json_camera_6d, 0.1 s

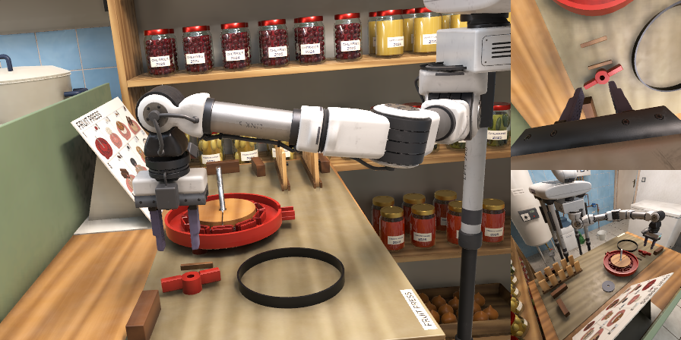R -128 119 834, 6 94 33, 100 -5 -4, 46. Base. Camera 432, -8 -96 -27
{"arm": {"position": [-0.128, 0.119, 0.834], "rotation": [0.023, -0.332, 0.943, 0.998, -0.048, -0.041], "gripper": 0.046}, "base": [0.000, 0.000, 0.000]}

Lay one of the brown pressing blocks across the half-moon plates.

{"arm": {"position": [-0.154, 0.145, 0.791], "rotation": [0.034, -0.291, 0.956, 0.997, -0.059, -0.053], "gripper": 0.046}, "base": [0.000, 0.000, 0.000]}
